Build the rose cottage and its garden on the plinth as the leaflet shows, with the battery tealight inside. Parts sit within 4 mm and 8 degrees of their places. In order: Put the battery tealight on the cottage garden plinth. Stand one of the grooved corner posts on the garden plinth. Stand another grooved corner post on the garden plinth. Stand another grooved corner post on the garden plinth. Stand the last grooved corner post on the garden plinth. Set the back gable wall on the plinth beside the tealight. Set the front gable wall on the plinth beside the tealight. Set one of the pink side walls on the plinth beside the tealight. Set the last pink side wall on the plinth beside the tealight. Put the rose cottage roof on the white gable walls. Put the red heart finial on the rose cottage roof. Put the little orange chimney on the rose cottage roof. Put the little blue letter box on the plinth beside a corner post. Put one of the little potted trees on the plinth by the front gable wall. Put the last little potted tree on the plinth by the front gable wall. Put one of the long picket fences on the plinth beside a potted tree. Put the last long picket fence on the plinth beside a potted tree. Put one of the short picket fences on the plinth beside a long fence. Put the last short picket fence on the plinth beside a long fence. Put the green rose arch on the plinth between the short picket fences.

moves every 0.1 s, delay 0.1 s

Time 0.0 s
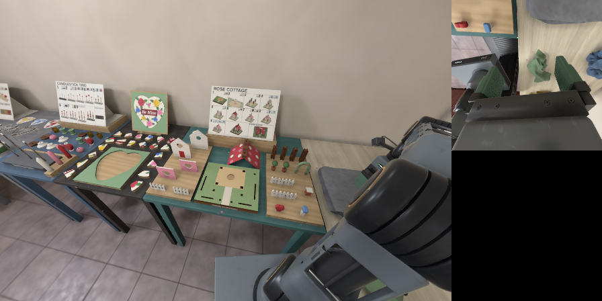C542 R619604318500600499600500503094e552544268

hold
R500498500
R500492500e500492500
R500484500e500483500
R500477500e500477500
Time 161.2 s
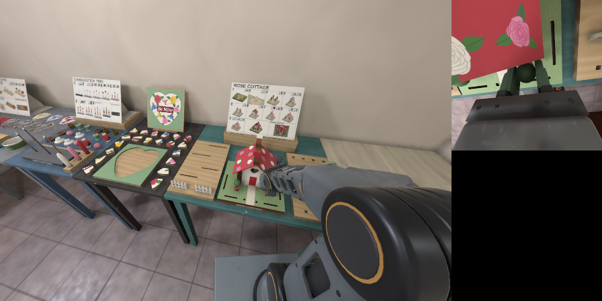C542 R548643347512590543597498478030e541543262

R501505500
R501506500
R500506500
R500506500
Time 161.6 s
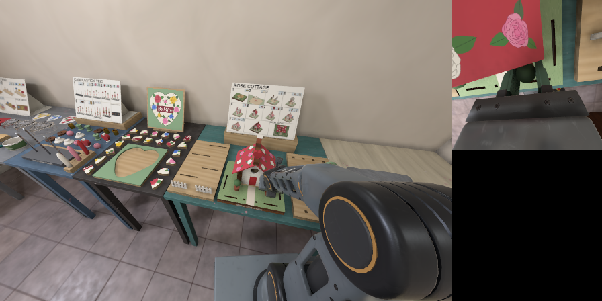C542 R549646347512590543597498478030e541543263

R500506500
R500506500
R500506500
R500505500
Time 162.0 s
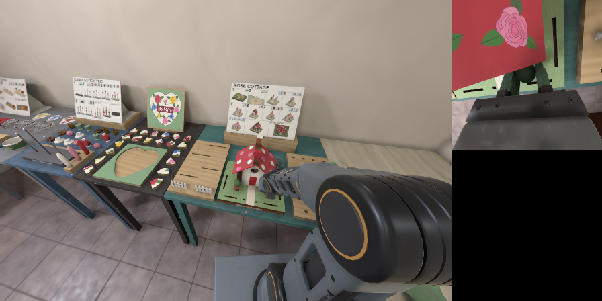C542 R549648347512590543597498478030e541543266

hold
hold
R500501500500500501515
hold
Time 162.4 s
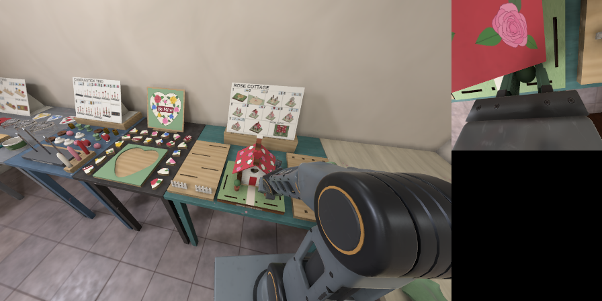C542 R549649347512590543598498478030e541543267

R500501500500500500500
hold
hold
hold
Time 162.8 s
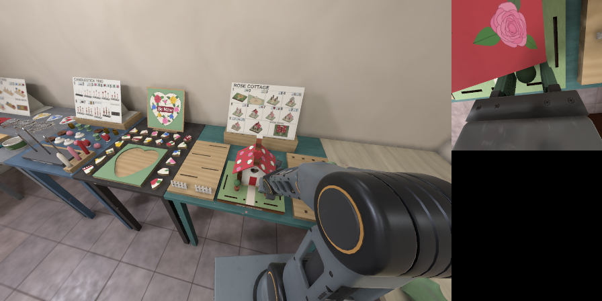C542 R549649347511590543598498478045e541543267

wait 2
R500489500
R500477500
R500463500
R501456500500501500481
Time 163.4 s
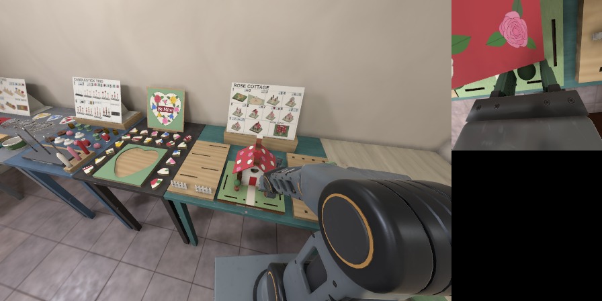C542 R549645347511589543597498478045e541543263

R507455500499507502500
R513463501498514504500
R520482503496521506500
R524501504495525507500
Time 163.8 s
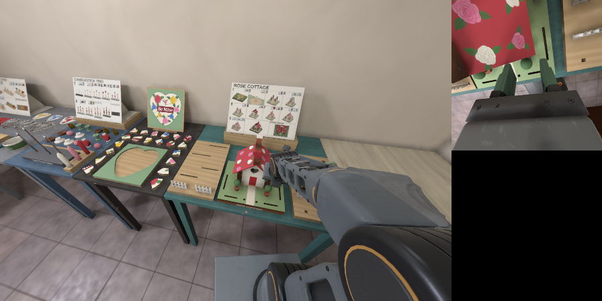C542 R551627347513590541595501468045e540543251

R526511504495527508500
R526511503496528508500
R526510502496528507500
R525511502495528507500
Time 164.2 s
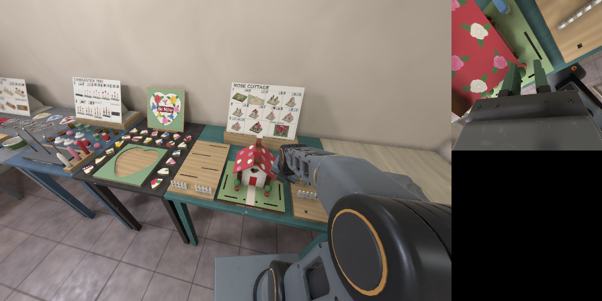C542 R562629348516594529576507435026e541543260

R525511503495527508500
R525511503496527508500
R525510503496527507500
R524510503495528507500
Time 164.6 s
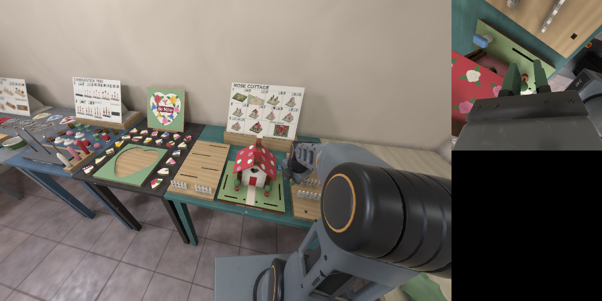C542 R572634349514598517543509410026e544543270

R524510503495528508500
R524511503495527508500
R523510503496526507500
R521510503496524506500
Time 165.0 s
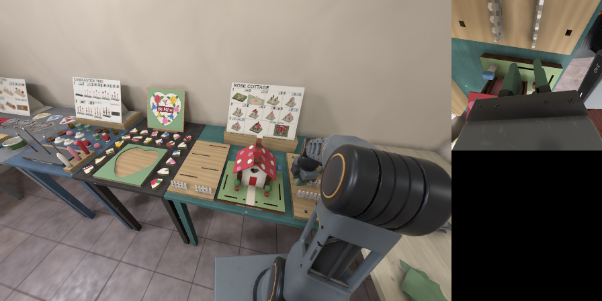C542 R582638350507600505504505400026e550546280

R515513502497517504500
R508516501499509503500
R503512500500503501500
hold
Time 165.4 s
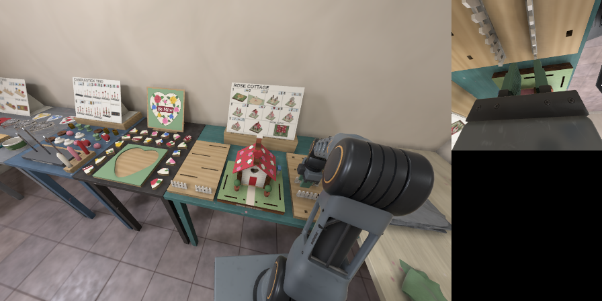C542 R589644351500600500478500402026e555549287

hold
hold
hold
R498505495
R497512490
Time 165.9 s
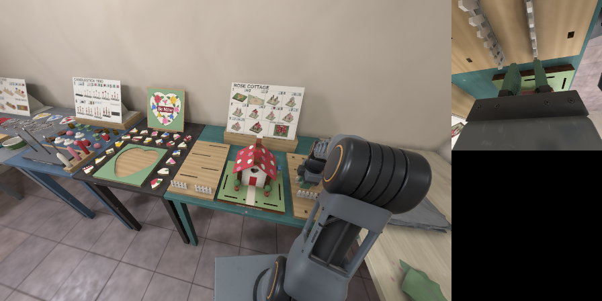C542 R589645351500600500477500403026e555549288

R498518489
R499521491500500500474
R499521495
R499517498
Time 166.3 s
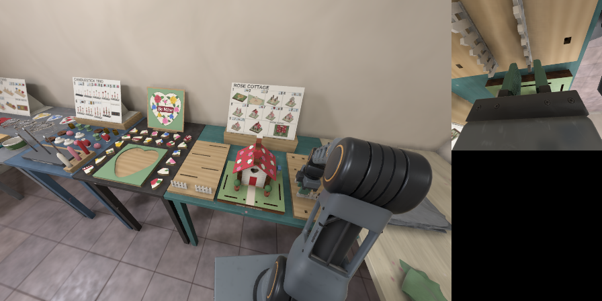C542 R588651347500600500478500403026e556550288

R500510500
hold
hold
hold
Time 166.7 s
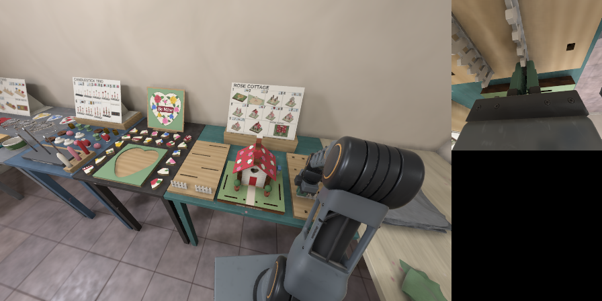C542 R588656346500600500478500403006e557551290

hold
R500499500
R500493500
R500486500
R500483500
R500485500
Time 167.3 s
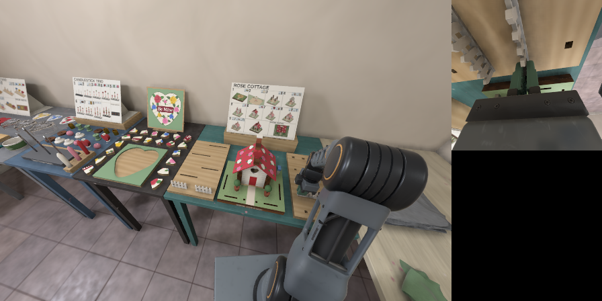C542 R588653346500600500478500403006e556550289

R500490500
hold
hold
hold
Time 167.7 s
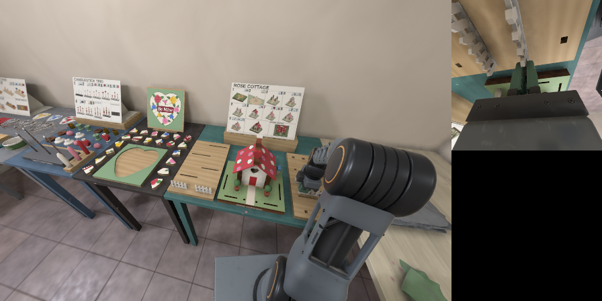C542 R588649346500600500478500403006e555549286

R497500500500495500500
R494499499500489500500
R490498498500482499500
R487497496500476500500
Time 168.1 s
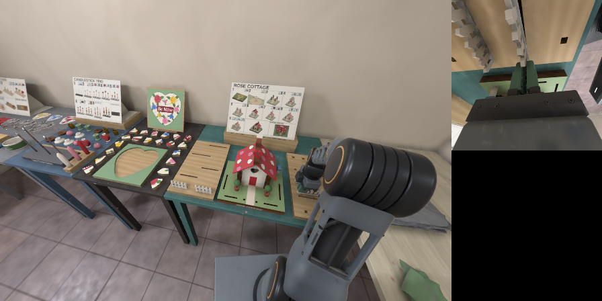C542 R586649346501600500488500401006e555549286

R485497496499473500500
R484496496500472500500
R484497496500471500500
R484497496500471500500
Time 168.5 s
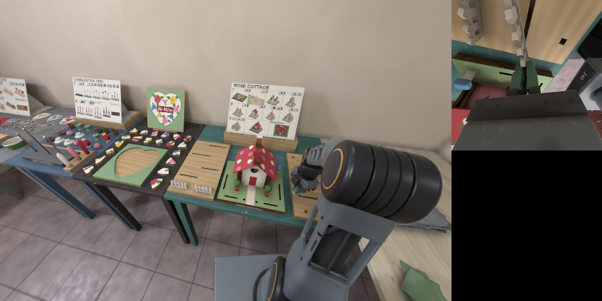C542 R580648344501600500527500404006e552547283

R484497496499471500500
R484496496500471501500
R484496496500472501500
R484497496500472500500
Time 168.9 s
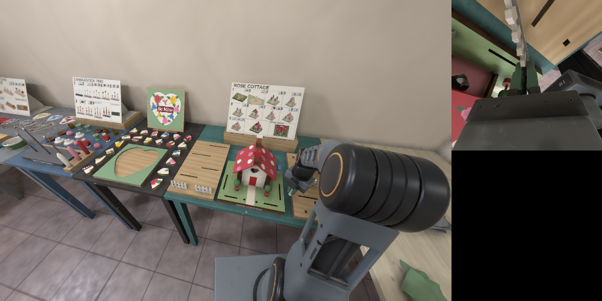C542 R573646343500600500564500423006e549546280

R485497496500471500500
R485497496500471500500
R485497496500473500500
R486498497500475500500
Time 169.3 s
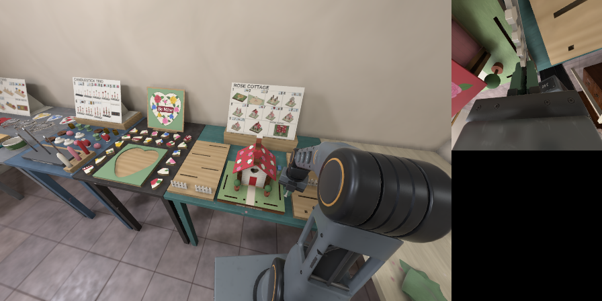C542 R567645341501600500590500456006e546545277

R490505498500482500500
R495511499500490500500
R498510499
R499504499500499501500
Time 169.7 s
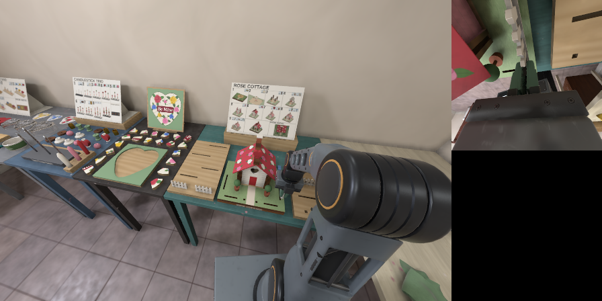C542 R563647340501600500597499477006e545544276

hold
R500500500500500500500
hold
hold
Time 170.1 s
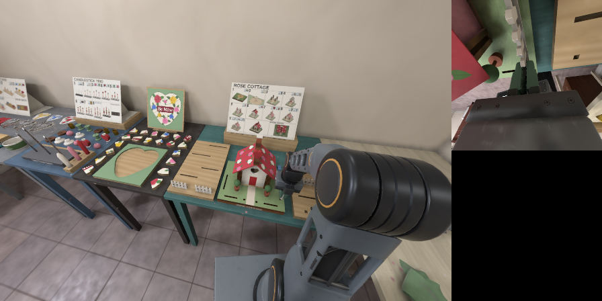C542 R563648340500600500597500478006e545545277

R500501500
R501504500
R501506500
R500506500
R500505500
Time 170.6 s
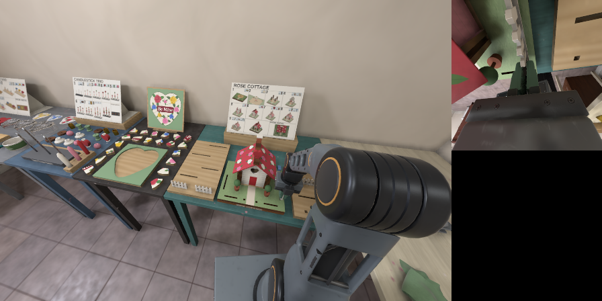C542 R563649340500600500597500478006e546545278

R500506500
R500506500
R500506500
R500506500
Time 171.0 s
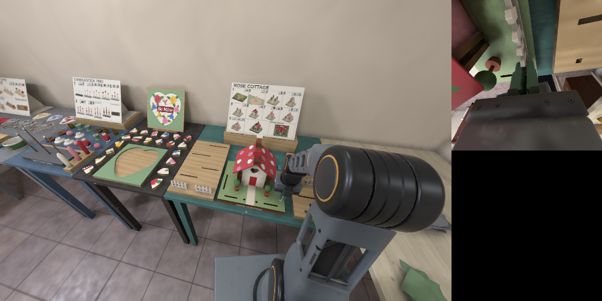C542 R563652340500600500597500478006e546545279

R500505500
R500503500
hold
hold
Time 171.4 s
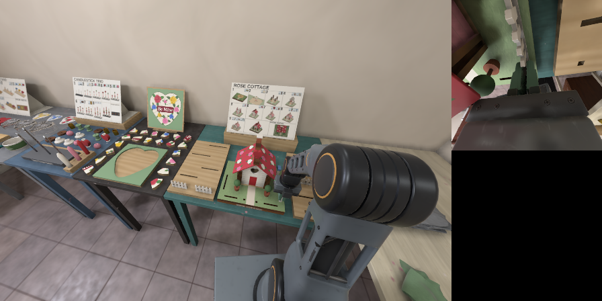C542 R563654340500600500597500478006e547546281

R500500500500500500513
hold
hold
hold
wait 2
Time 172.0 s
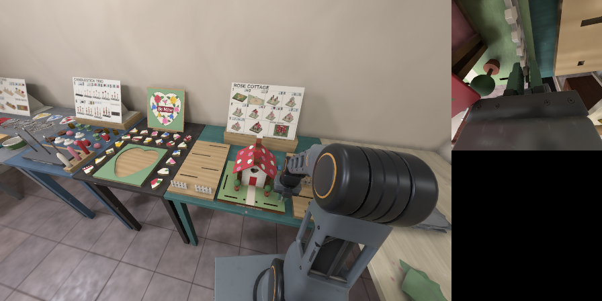C542 R563654340500600500597500478018e546546281

hold
hold
R500491500
R501480501500501500508
R504473504500506500500
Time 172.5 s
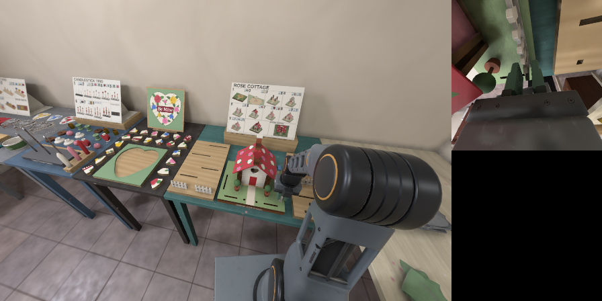C542 R563651340500600500597500478019e546545280

R508474508500512500500
R513485513499519500500
R517495517499524500500
R518502519500527500500
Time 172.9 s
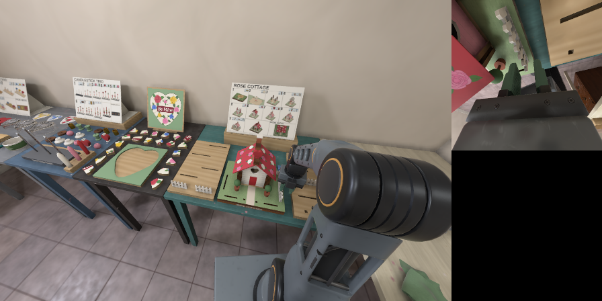C542 R567643344500600500591500458027e546545277

R519502519500528500500
R518501518500528500500
R519501519500528500500
R518501519500528499500
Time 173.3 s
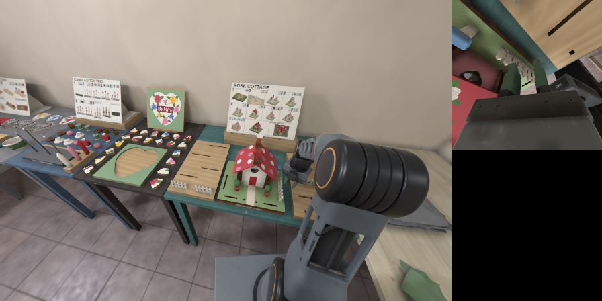C542 R575643352500600499567500426027e550547285

R518502519500528499500
R518502519500528500500
R519501519501527500500
R519501519500527500500
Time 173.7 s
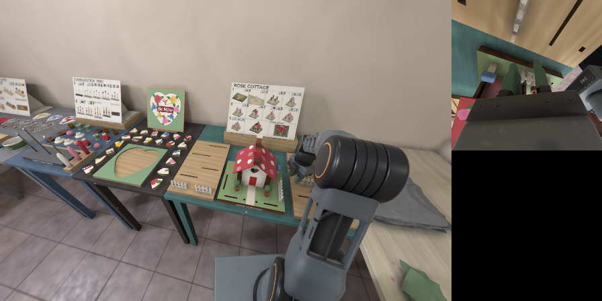C542 R583644360500600499532499405027e554551292

R518502518500528499500
R517502517500527499500
R516501516501524500500
R513501513501518500500
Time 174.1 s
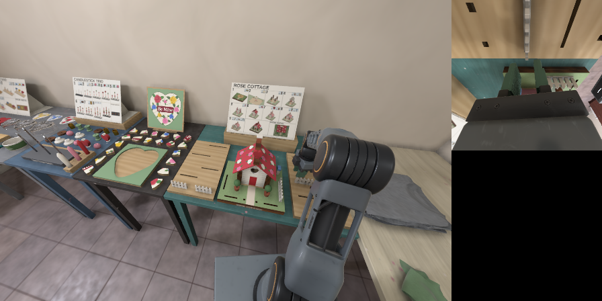C542 R590645367501600499493499400027e558555299

R508501508500512500500
R503500504500506500500
hold
hold
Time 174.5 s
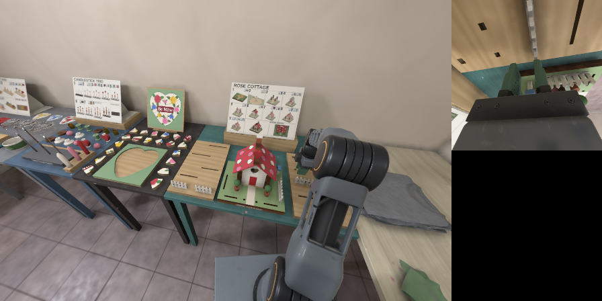C542 R593645370500600499477499403027e560558302

R500500500
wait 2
R499505494
R498511489
R498518488
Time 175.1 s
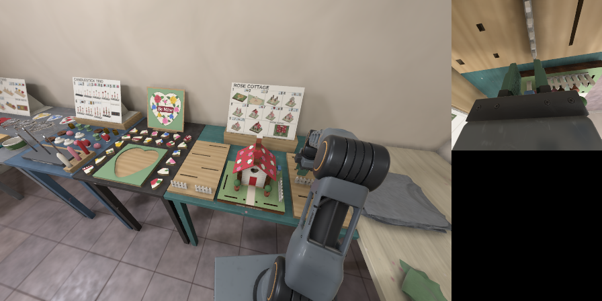C542 R593646369500600500478500403027e560558301

R498521491500500499473
R499521495
R500516498500500500500
R500509500
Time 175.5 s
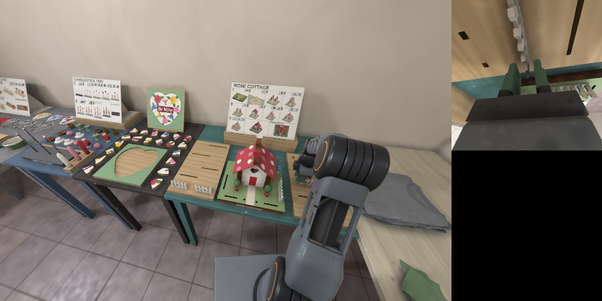C542 R592654366501600499478500402027e561558302

R500503500
hold
hold
hold
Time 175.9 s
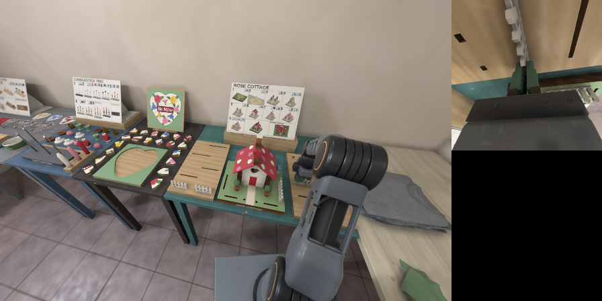C542 R592656366501600500478500402006e561559303

R500499500
R500493500
R500486500
R500483500
R500484500
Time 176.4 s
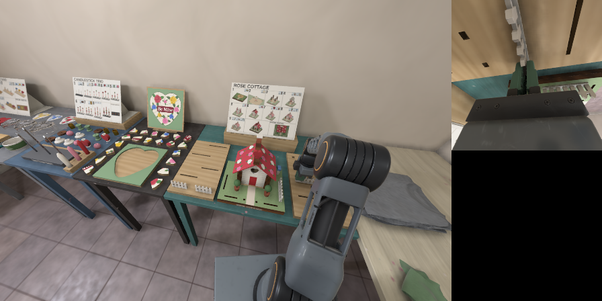C542 R592652366501600500478500403006e561558302

R500490500
hold
hold
hold
hold
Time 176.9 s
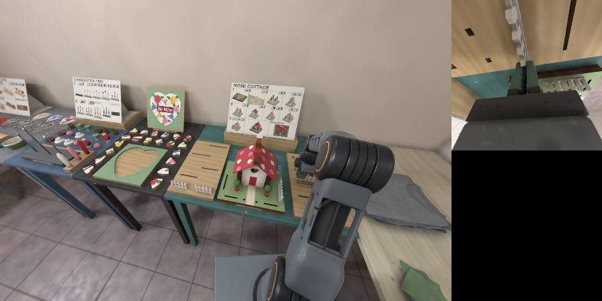C542 R592649366501600500478500403006e560557300

R500489500
R500475500
R500458501
R500447501
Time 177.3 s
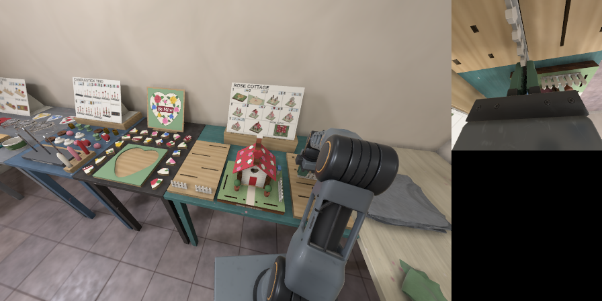C542 R592642366501600500478500403006e559555298

R500439500
R500437500
R499437500
R496438500499498500500
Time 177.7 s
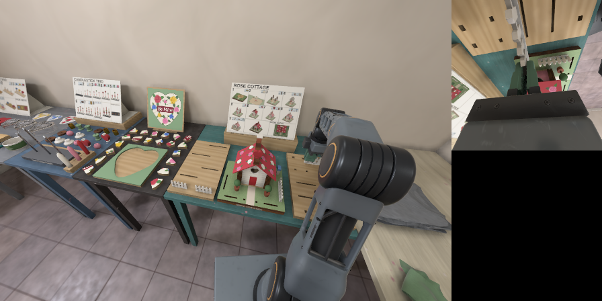C542 R592617366501600500478500403006e556551292

R484442498500492500500
R470450497500486500500
R454466495500479500500
R444482494499473500500
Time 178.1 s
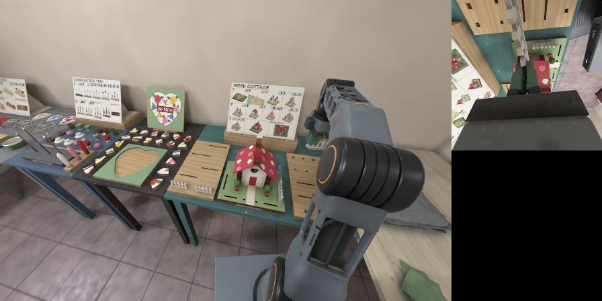C542 R584594365501600500491500400006e552549287

R438493493499470501500
R437498492500469501500
R437500492500469501500
R436500493500469500500
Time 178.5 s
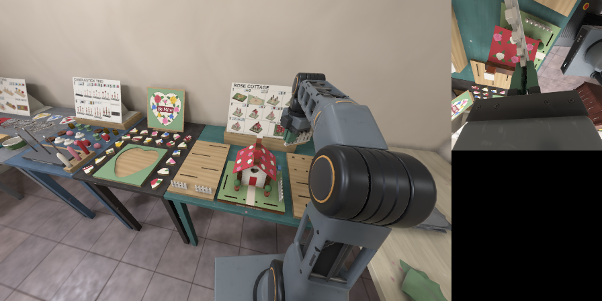C542 R558591362501600500534500406006e545545280

R436500493500470500500
R436500492500470501500
R437500492500469501500
R436501493499469501500
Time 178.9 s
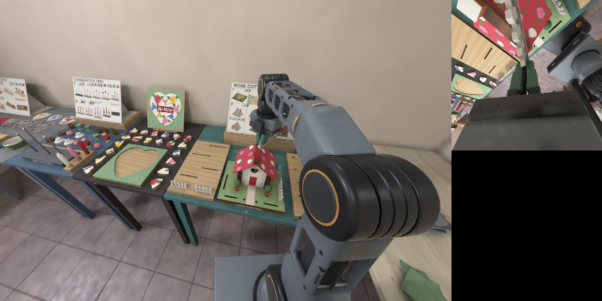C542 R532591359501600501571499429006e540544275

R436505493499469501500
R439512493500471501500
R450528494500476501500
R463545496500482501500
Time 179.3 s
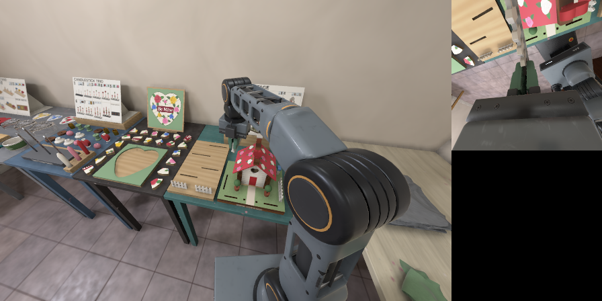C542 R506594356501600501594499465006e535545276

R480558499500490500500
R492563500500496500500
R499566500
R500565500
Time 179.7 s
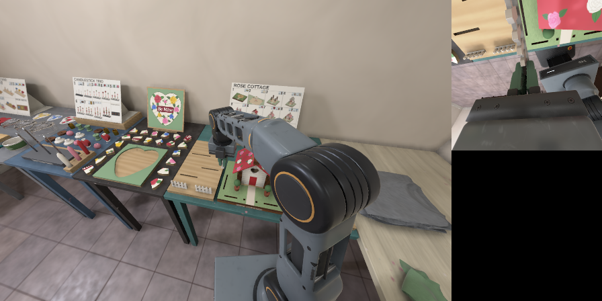C542 R499617356501600500597499478006e532546280

R501562500
R501557500
R501545500
R500530500
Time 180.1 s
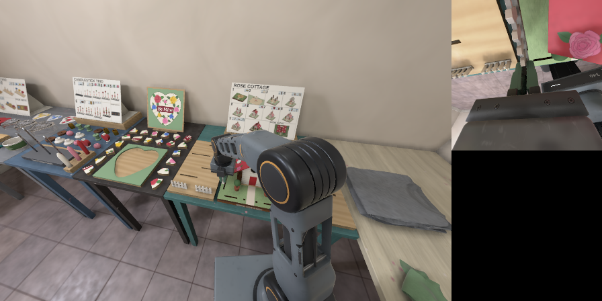C542 R499642355501600500597499478006e528549287

R500515500
hold
hold
hold
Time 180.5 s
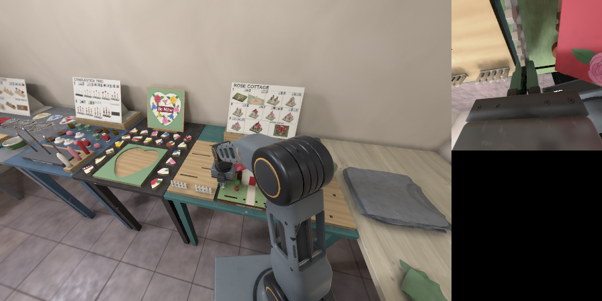C542 R499648355501600500597499478006e527551291

hold
R500501500
R500503500
R500505499
R500506499501500500500
R500506500
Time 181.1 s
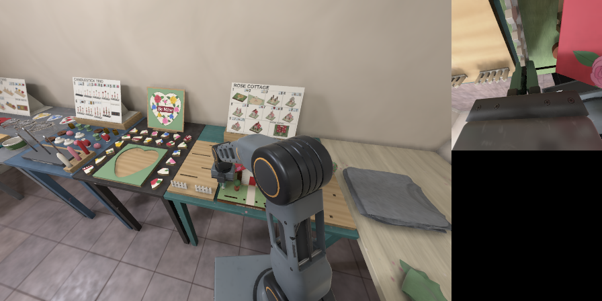C542 R499649355501600500597499477006e526551291

R500506500
R500506500
R500506500
R500506500
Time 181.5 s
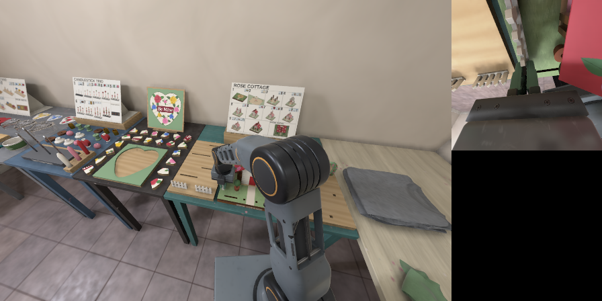C542 R499652355501600501597500478006e526551292

R501505500
R501503500
hold
R500501500
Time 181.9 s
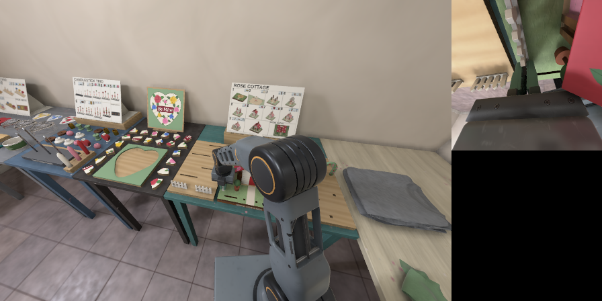C542 R499653355501600501597500478006e526552293

hold
R500500500
hold
hold
hold
R500500500500500500513
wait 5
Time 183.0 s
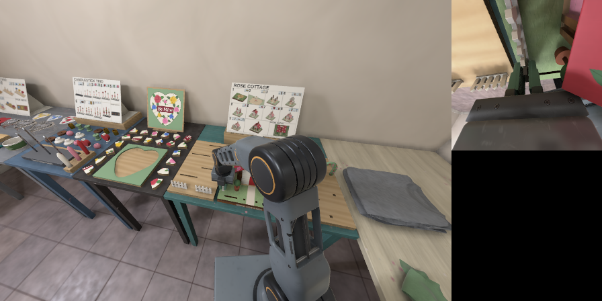C542 R499653355501600501597500478015e526552293

hold
hold
R500491500
R499481500500501500508
R493474501500506500500
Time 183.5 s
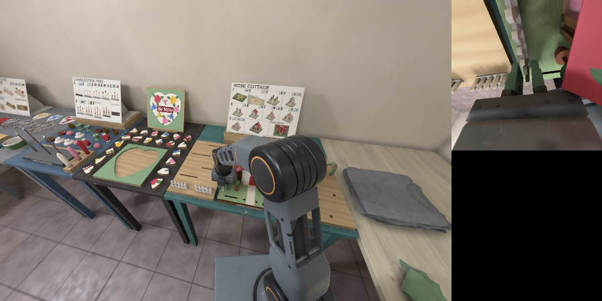C542 R499652355501600501597500478019e526552293

R486475503500512500500
R477484504500519500500
R470495505500525500500
R467502506499527500500
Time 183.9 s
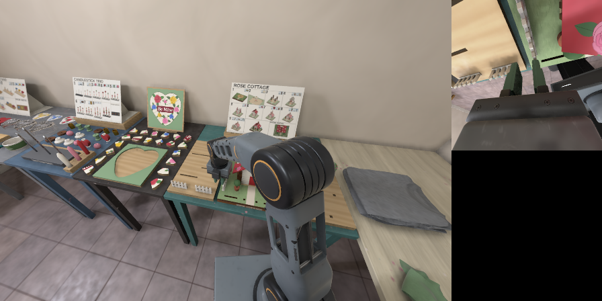C542 R493643356501600501593500462026e525550290

R467502506500528501500
R468502505500528501500
R467501505500528501500
R467502506500528500500
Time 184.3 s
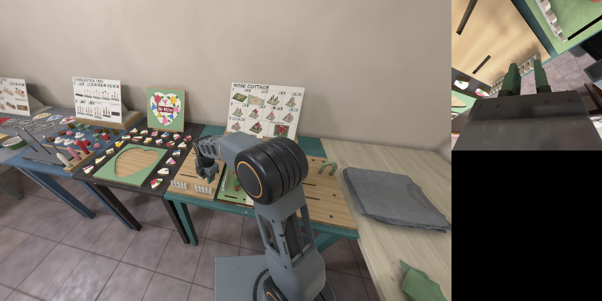C542 R480643359501600501570500429027e519554294

R467502505500528500500
R467502505500528500500
R467501506500528501500
R467501506501528501500
